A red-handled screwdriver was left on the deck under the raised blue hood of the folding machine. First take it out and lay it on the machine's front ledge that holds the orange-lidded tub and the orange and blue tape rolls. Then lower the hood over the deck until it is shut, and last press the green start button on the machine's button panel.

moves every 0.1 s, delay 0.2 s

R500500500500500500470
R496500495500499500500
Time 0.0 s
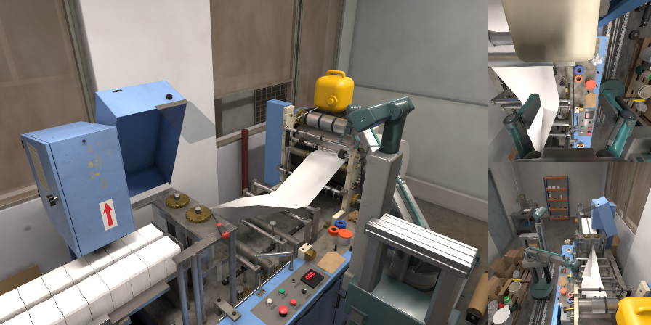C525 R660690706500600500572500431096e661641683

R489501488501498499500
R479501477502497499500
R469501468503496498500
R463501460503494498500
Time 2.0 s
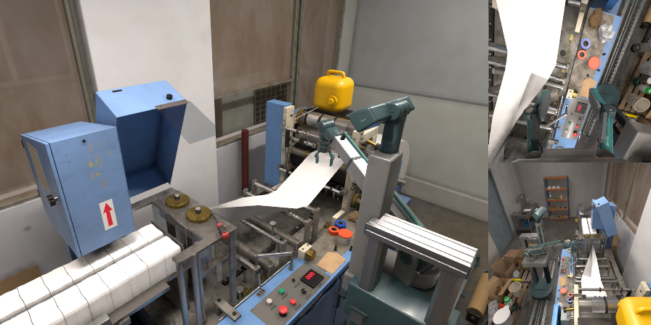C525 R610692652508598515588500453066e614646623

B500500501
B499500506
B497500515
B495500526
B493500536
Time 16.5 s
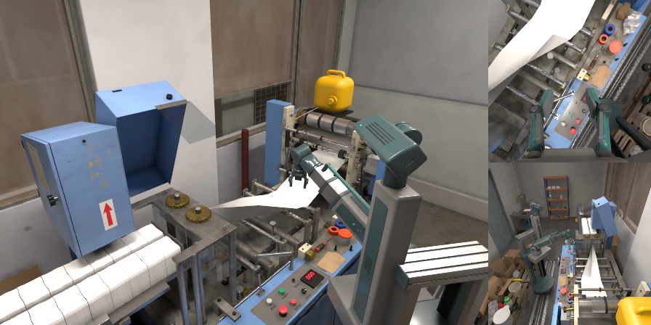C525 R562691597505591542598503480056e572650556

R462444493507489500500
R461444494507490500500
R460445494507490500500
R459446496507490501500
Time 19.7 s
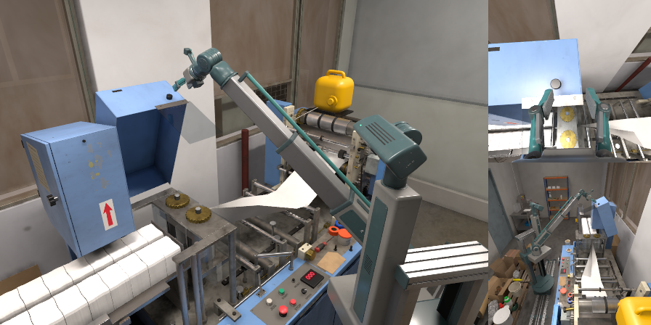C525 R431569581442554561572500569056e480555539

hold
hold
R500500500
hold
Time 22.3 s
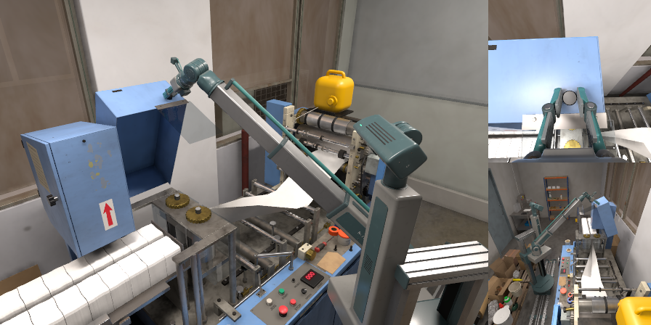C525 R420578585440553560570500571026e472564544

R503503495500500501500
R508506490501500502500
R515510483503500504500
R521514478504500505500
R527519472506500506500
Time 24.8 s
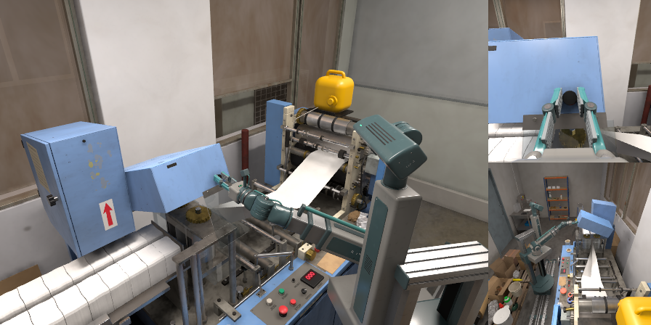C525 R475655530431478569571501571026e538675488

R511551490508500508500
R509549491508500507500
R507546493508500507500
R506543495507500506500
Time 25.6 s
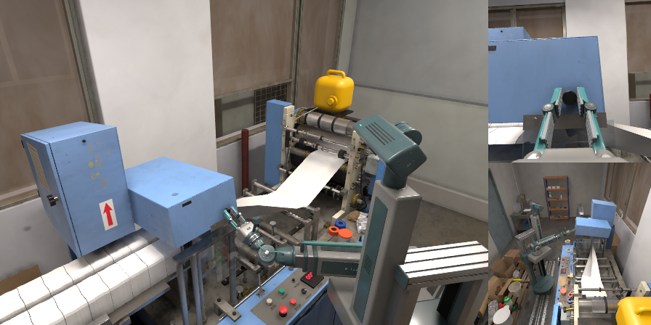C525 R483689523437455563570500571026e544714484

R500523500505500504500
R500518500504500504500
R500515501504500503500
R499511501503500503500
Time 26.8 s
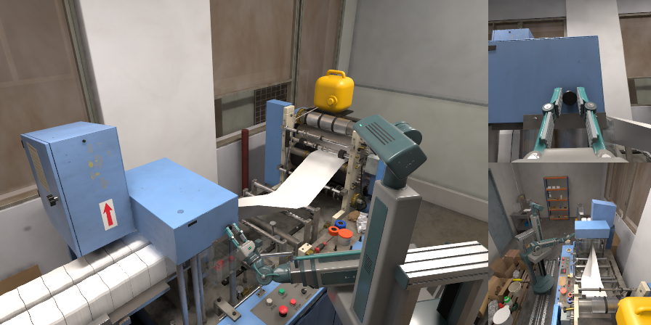C525 R484706521441446559570500571026e542732485

hold
hold
R500500500500500500500
hold
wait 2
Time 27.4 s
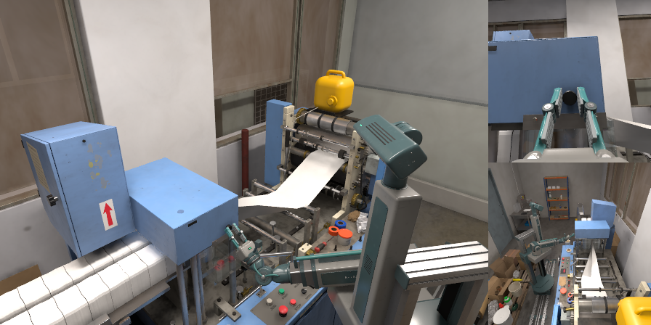C525 R484706521441445559570500571026e542732485

R500500501500500500519
R499499501
R499499502
R499499501501500500500
hold
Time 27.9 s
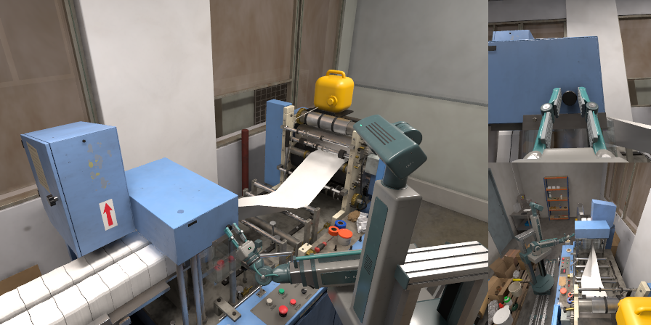C525 R484706522441445559570500571040e541732486

hold
hold
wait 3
R508500493
R516501487499501500500
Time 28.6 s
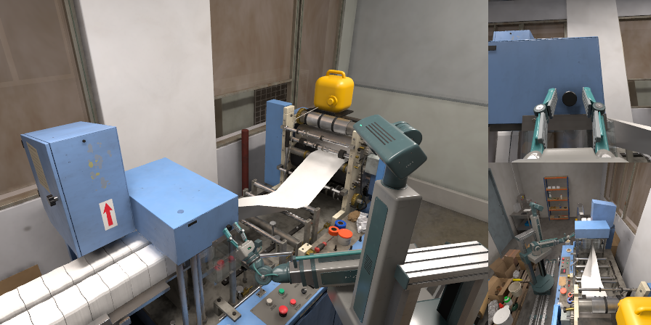C525 R483706522441444558570500571045e541732486

R524506490497506498500
R528511498494511497500
R528515511492516496500
R527517518490519495500
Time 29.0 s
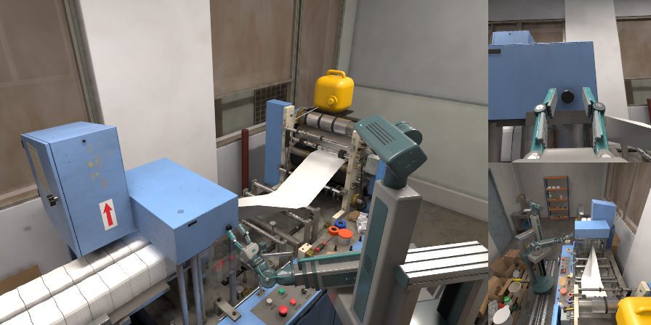C525 R490708519444447563574501567045e547732481

R526519523490520494500
R526520524489520494500
R526522525488520494500
R525524524486519494460
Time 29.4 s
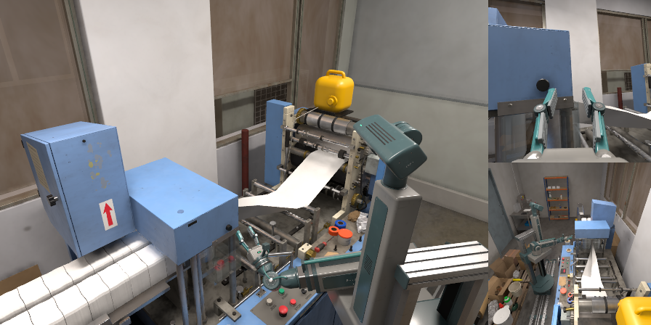C525 R500714526457458580588502548045e549732479

R524527524484517493460
R522530524482514493460
R520532524481512494460
R517534524479509494467
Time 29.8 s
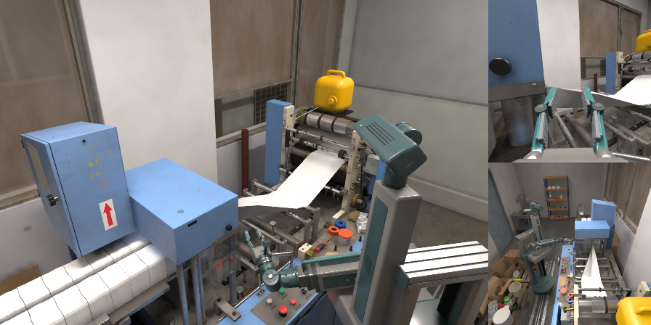C525 R508723534472477593596501529033e549731480

R513536522478507495500
R511537521477505495500
R510538520477503496500
R510537519477502496500
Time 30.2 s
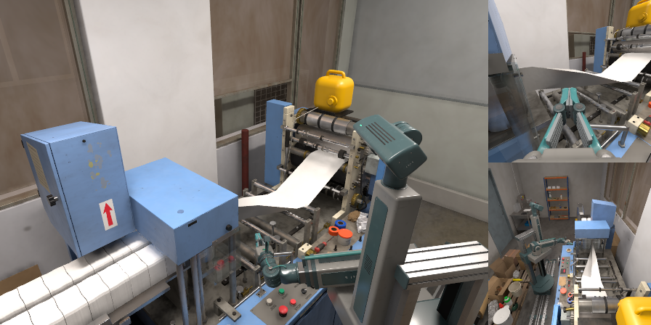C525 R514735542481503598598501519000e549729484

R510537518477502496500
R510537516476502496500
R511537514476502495500
R512537512476502496500
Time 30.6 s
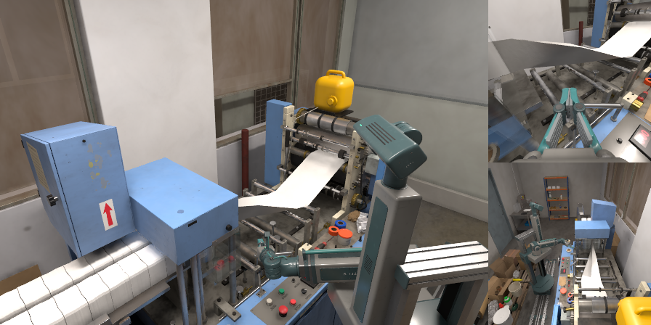C525 R517748549484530594599501517000e550727491

R513536509477501496500
R513536506477501496500
R514536504477500496500
R515536501476500496500
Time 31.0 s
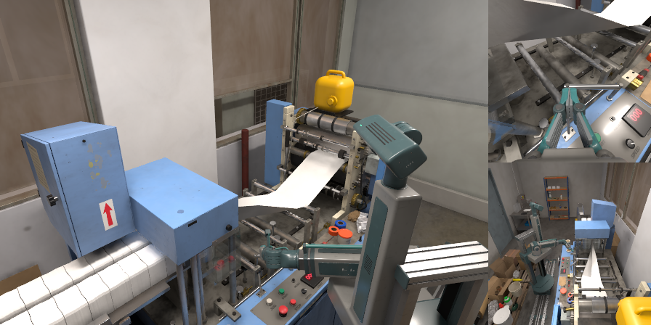C525 R521761553488556582599500515000e552726499

R516536499476500496500
R517535496476500496500
R518535494477500496500
R519535491477499496500
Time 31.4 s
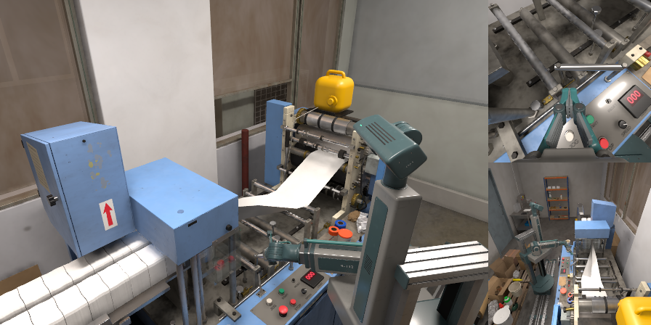C525 R527774553491577563599500515000e555726508

R520535489477499496500
R521534487476499496500
R522533487476499496500
R523532486477499496500
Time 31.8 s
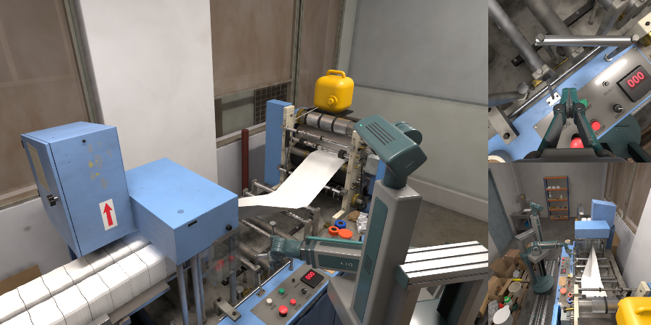C525 R533785550494590543599499516000e558728513

R521530486479499497500
R518526488481499497500
R514520491485499498500
R510514494489499498500
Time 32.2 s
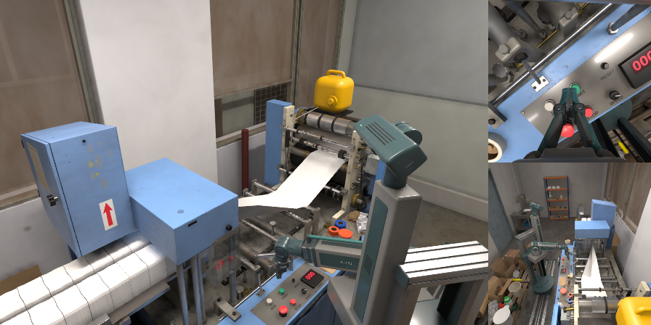C525 R541797544497599515599500517000e563734523

R506508496
R502503498497500499500
R501501499
R500500500
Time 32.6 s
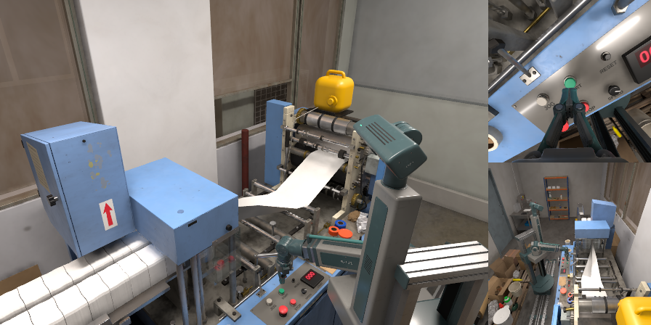C525 R544801543499600505598500518000e564737526

hold
R500502500
R500510500
R500519499
R500527498
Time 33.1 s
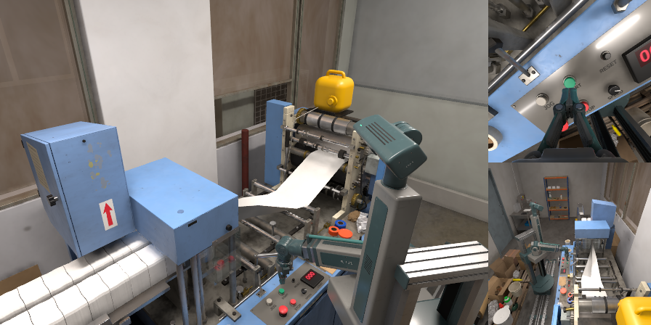C525 R544802543499600505598500518000e564738526

R500529498
R501525498
R501519499
R500513500
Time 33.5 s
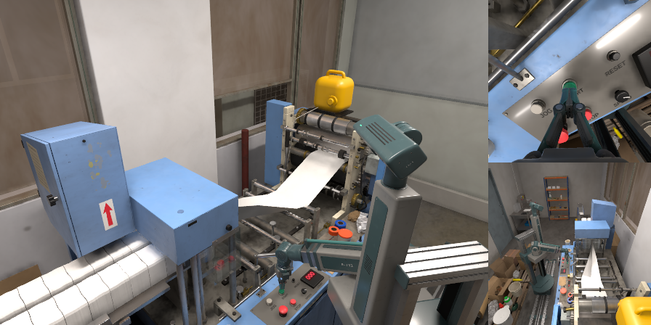C525 R544811542499600505598500518000e563745526

R500510500
R500507500
hold
hold
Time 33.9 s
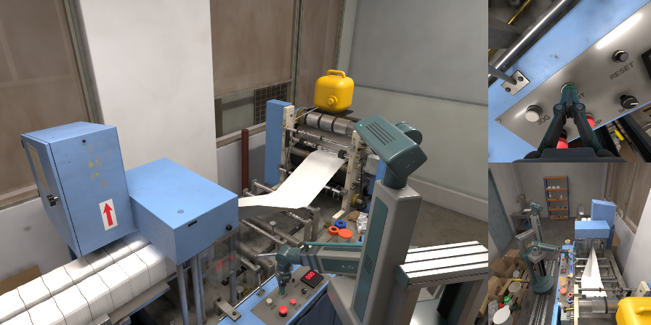C525 R544815542499600505598500518000e563748526

R500494500
R500484500
R499469500
R499458501500500500540
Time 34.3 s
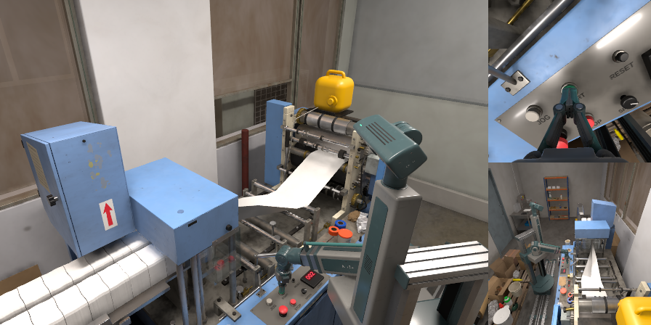C525 R544813542499600505598500518000e563747526

R497449502500500500540
R496446503500500500540
R496448503500500500540
R497454503500500500540
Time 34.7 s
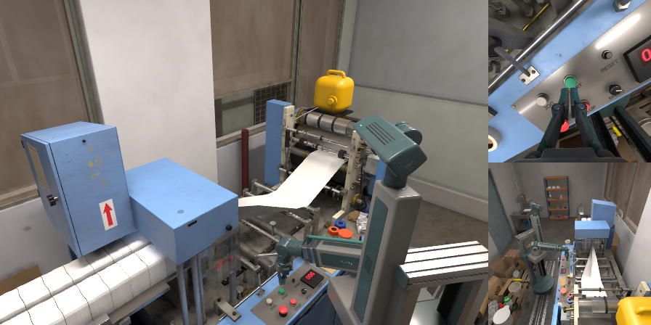C525 R543797543499600505598500518014e563734526

R497464503500500500540
R498474502500500500540
R499485501500500500540
R500493500500500500527
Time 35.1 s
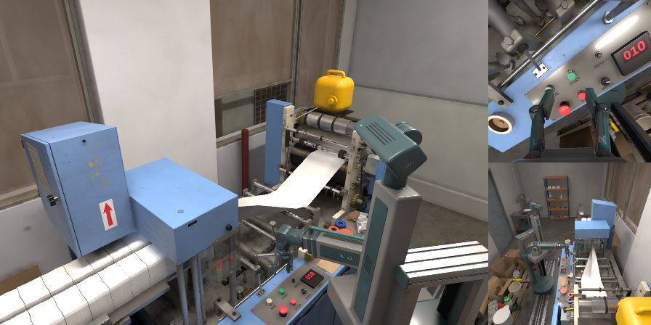C525 R542783543499600505598500518069e563723527

hold
hold
hold
hold
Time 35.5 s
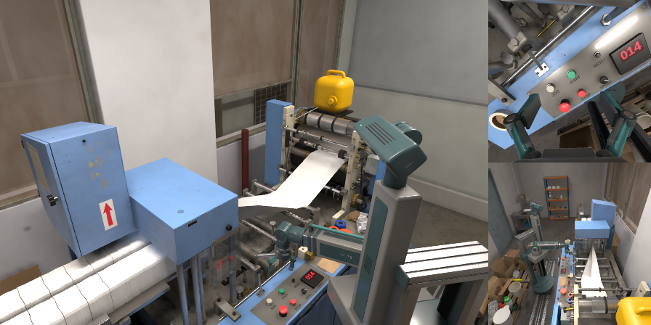C525 R542781543499600505598500518096e563721527

hold
hold
hold
hold
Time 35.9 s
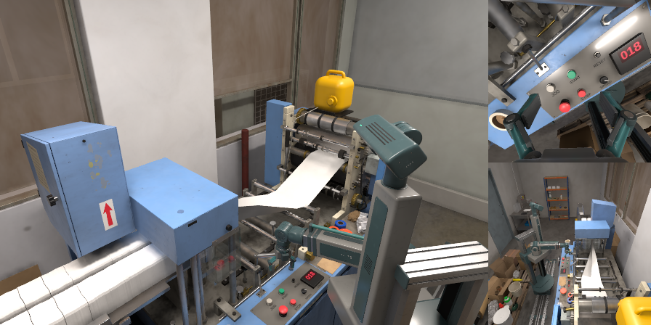C525 R542781543499600505598500518096e563721527

hold
hold
hold
hold
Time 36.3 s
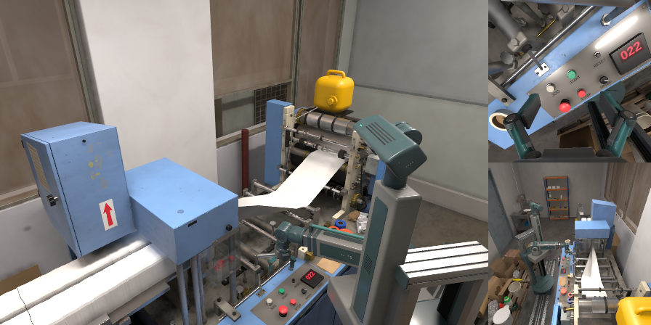C525 R542781543499600505598500518096e563721527

hold
hold
hold
hold
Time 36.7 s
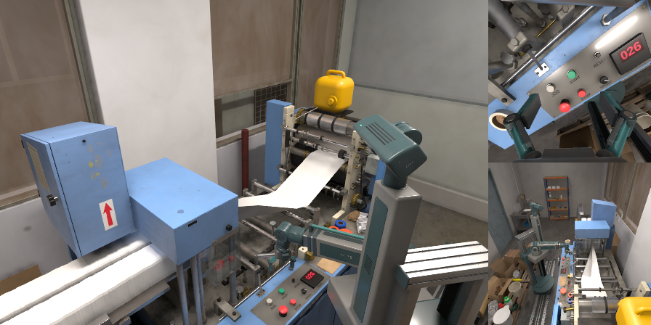C525 R542781543499600505598500518096e563721527

done
